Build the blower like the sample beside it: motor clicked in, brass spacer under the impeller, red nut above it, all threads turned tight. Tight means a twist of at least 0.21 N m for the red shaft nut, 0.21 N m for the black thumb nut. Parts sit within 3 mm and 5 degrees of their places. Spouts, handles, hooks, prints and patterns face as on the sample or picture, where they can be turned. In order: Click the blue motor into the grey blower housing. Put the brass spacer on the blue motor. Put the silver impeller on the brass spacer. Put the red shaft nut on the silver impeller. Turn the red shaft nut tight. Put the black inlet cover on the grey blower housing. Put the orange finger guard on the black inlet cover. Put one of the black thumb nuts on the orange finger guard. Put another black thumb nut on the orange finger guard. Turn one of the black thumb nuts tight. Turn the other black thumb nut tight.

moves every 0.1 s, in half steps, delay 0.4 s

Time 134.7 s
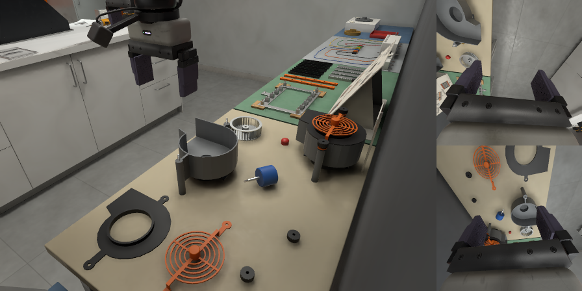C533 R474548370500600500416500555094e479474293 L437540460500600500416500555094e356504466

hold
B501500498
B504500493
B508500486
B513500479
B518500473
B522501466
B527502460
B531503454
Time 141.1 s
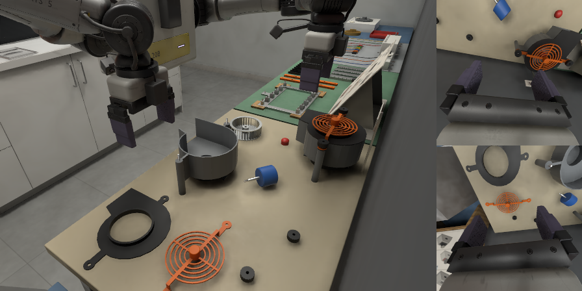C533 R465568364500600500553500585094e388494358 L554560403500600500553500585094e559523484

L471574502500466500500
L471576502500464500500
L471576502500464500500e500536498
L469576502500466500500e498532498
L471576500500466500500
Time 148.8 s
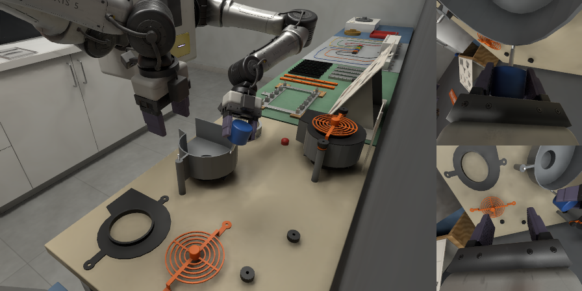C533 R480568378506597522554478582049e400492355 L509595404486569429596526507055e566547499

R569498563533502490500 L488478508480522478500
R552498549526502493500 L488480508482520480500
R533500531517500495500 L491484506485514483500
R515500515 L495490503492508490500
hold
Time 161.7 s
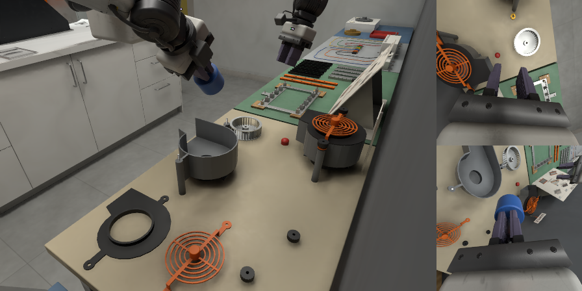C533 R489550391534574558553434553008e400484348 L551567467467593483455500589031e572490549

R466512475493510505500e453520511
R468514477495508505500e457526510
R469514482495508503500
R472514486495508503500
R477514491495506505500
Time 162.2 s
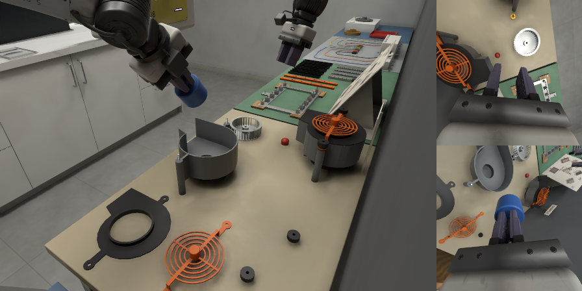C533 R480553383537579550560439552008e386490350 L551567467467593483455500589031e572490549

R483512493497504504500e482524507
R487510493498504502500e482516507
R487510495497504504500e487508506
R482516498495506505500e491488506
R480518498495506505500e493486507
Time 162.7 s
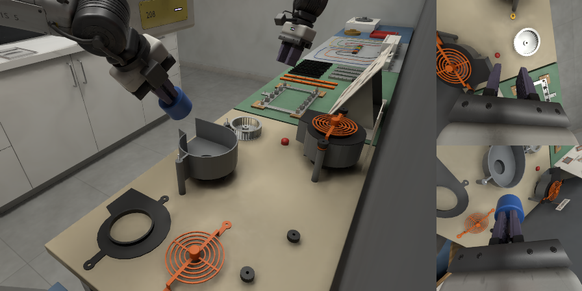C533 R473557380537582544565444551008e377499353 L551567467467593483455500589031e572490549

R484516499495504503500e489504506
R490514500495504503500e493502503
R491512502e506476501
R492508500498502502500e520442500
R494506499e529424500
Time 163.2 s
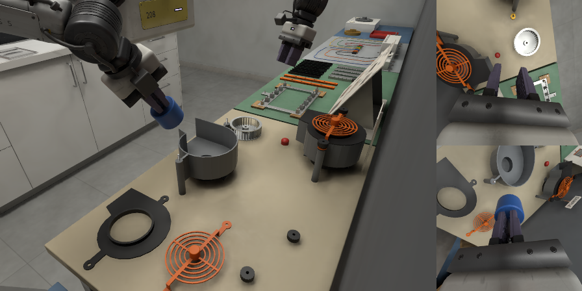C533 R468562379535585538570449550008e374500354 L551567467467593483455500589031e572490549

R495510503497502504500e537438497
R494520511495502505500e509504496
R493524513495502507500e478576496
R495524513495502505500e469608500
R501522515495500505500e480612500
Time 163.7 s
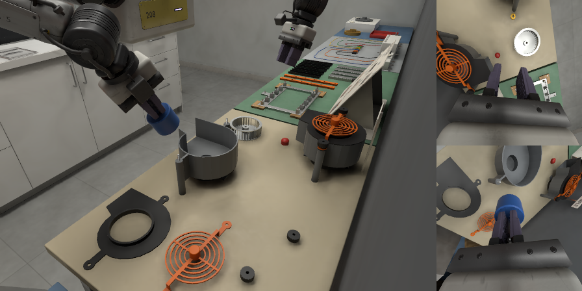C533 R466565380534587535572452550008e379487354 L551567467467593483455500589031e572490549

R504524519495498507500e493614503
R508526524493498507500e505604503
R511528529493498507500e520590502
R516526532493496507500e535580499
R520524534493494507500e545574499
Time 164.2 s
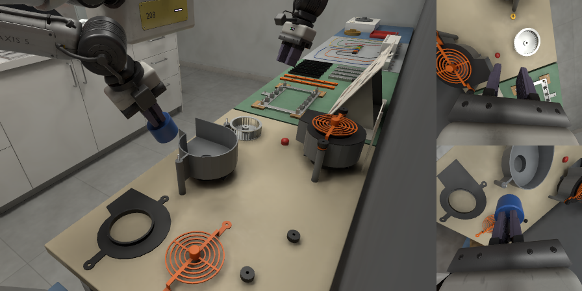C533 R466573384528592529576461552008e374513354 L551567467467593483455500589031e572490549

R523522537490492508500e556566495
R527520538490492508500e564560494
R529516538493490507500e570554497
R531514539493490507500e574544496
R531510539491488506500e578538497
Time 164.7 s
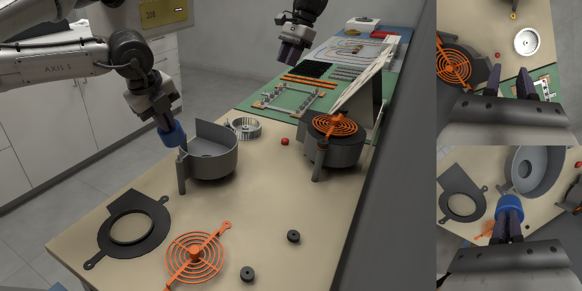C533 R471581394519596522575471559008e384536353 L551567467467593483455500589031e572490549

R533506537491488506500e582530498
R532502535493488507500e582520498
R532500533493488507500e580512497
R531498529491488506500e578506499
R529496526491488504500e573498500
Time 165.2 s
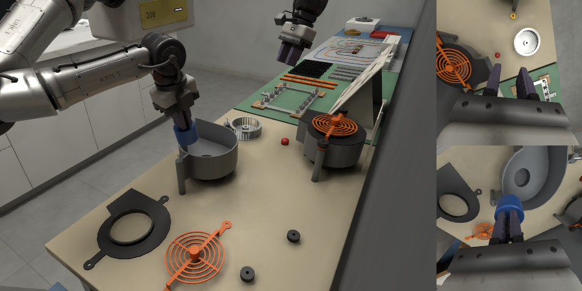C533 R479584404511598515570482569008e404548352 L551567467467593483455500589031e572490549

R528494524493490503500e567492501
R524494521493490503500e563490502
R523492517493490505500e559486501
R522492514493492505500e553484500
R520492512495492503500e546484503
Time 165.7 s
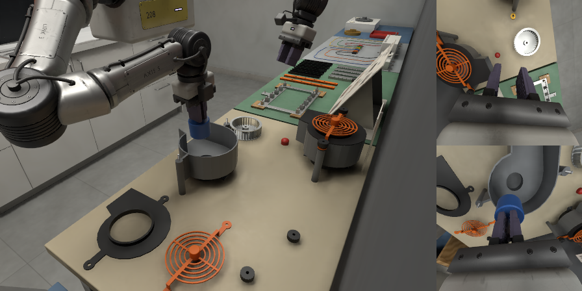C533 R486584411505599509564490576008e425549352 L551567467467593483455500589031e572490549

R516492511496492501500e538484501
R515490509496494501500e533484500
R513490507496496501500e530484502
R511492504498496502500e522486500
R507494504498496502500e518490502
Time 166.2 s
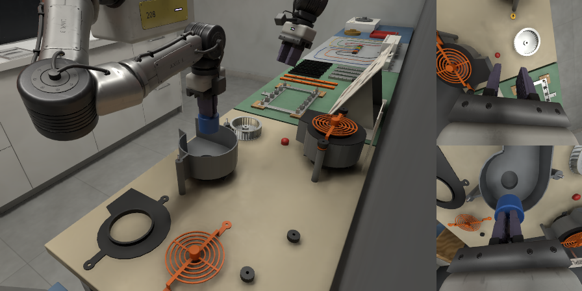C533 R492583415501600503557497582008e438545353 L551567467467593483455500589031e572490549

R506496501e512492500
Re506494499
R500496500
hold
hold
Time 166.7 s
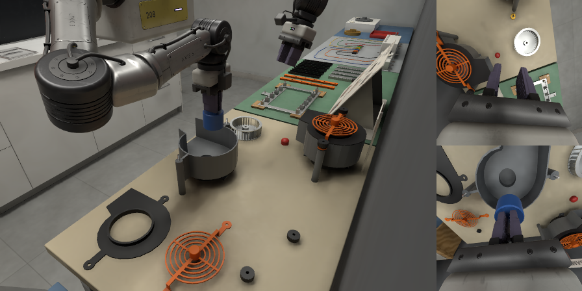C533 R495582416500600500555500583008e444542353 L551567467467593483455500589031e572490549

hold
R498512502
R493530505
R486558509
R481578513498500500500
R477588514
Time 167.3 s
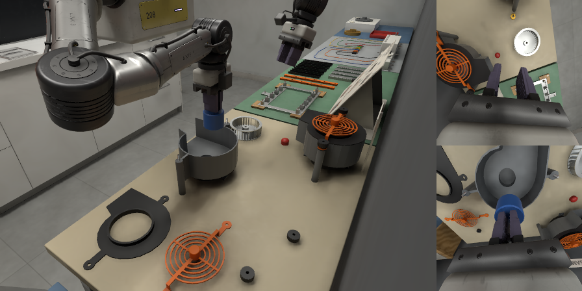C533 R495582416500600500555500583008e444543353 L551567467467593483455500589031e572490549

R479586512
R484564509
R491538506
R497516504
hold
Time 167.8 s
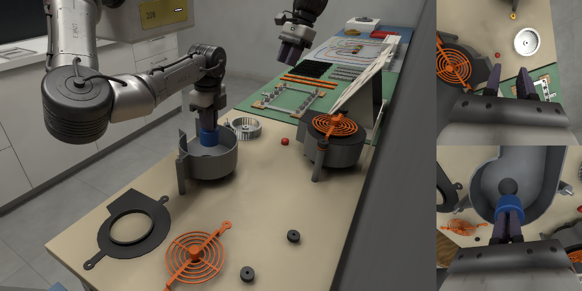C533 R490601419500600499555500583008e438553357 L551567467467593483455500589031e572490549

hold
hold
hold
R498506498
R499516496
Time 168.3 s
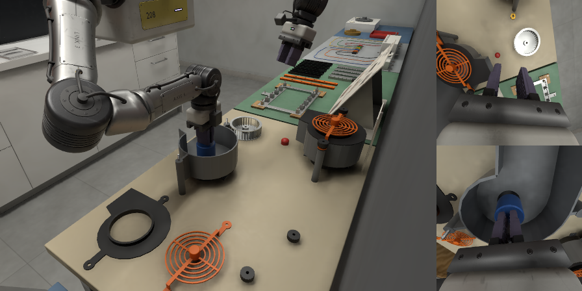C533 R488609420500600499555500583008e437556358 L551567467467593483455500589031e572490549

R498520498e498500502
R500516500
R500514500
R500514500
R500516500
R500516500
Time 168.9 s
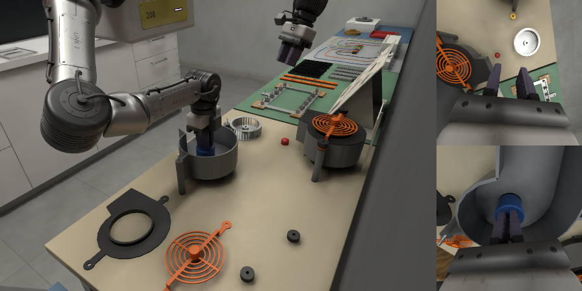C533 R488614420500600499555500583008e436557358 L551567467467593483455500589031e572490549

R500510500
hold
hold
hold
R500506500
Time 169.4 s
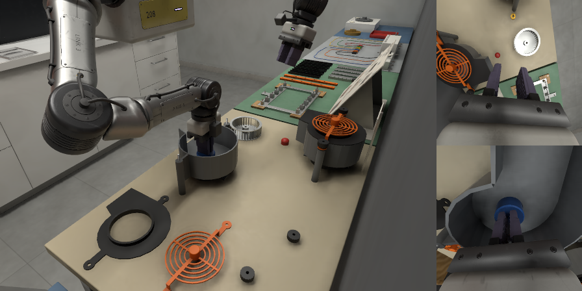C533 R488618420500600499555500583008e436559359 L551567467467593483455500589031e572490549

R500514498
R500518500
R500516500
R500518498
R500526498
R498532500
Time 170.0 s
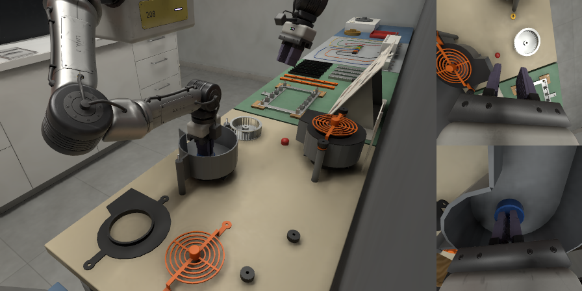C533 R488621420500600500555500584008e435560360 L551567467467593483455500589031e572490549

R496534501
R498534500
hold
hold
R498524500
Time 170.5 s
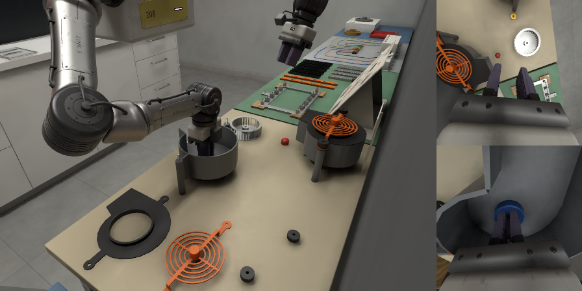C533 R488621420501600500555500584008e435560360 L551568467467593483455500589031e572490549

R498514500
R498504500
R498494500
R500492500
hold
hold
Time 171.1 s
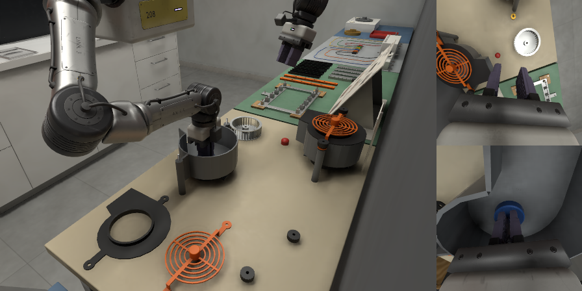C533 R488621420501600500555500584008e435560360 L551568467467593483455500589031e572490549

hold
R498494500500500500518
hold
hold
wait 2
R500502500
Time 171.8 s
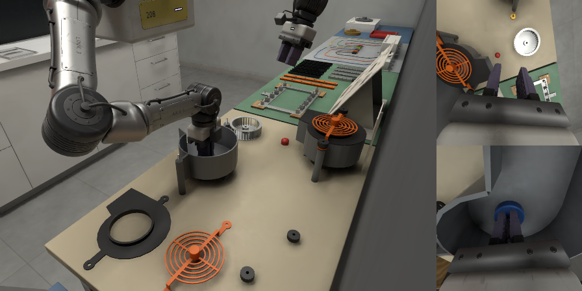C533 R488621420501600500555500584009e435560360 L551567467467593483455500589031e572490549

hold
hold
R500486500e507490495 L493514496500500502505
R500468500500500500534 L481534492
R500440498 L466558485
R497418495 L453578479500498502500
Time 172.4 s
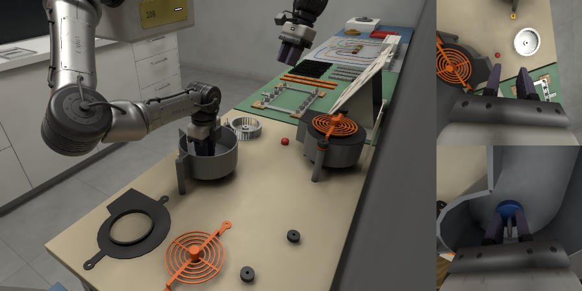C533 R488621420500600500555500584026e435560360 L551567467467593483455500589031e572490549

R484412478 L448590475e511564453
R468424457 L448594475500498502500e508574451
R451452437 L445594477498496502500e505566446
R441476425 L443592477498496502500e498574449
R436494420 L445592477e493586454
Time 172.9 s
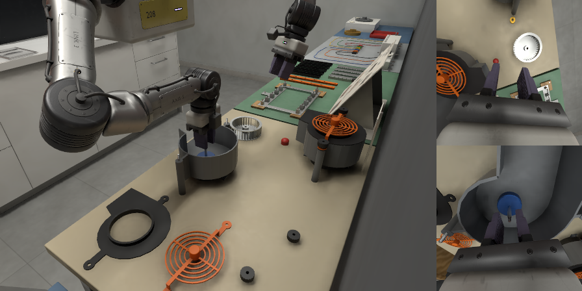C533 R487604418501600500555500584034e435552355 L541584463465592483454500589036e574500539

R435504418 L445594477500498502500
R435506418 L448592475497498504500
R437506418 L451584478
R437506418 L464564485500498500500
R437506418500500502500 L478542489500498500500
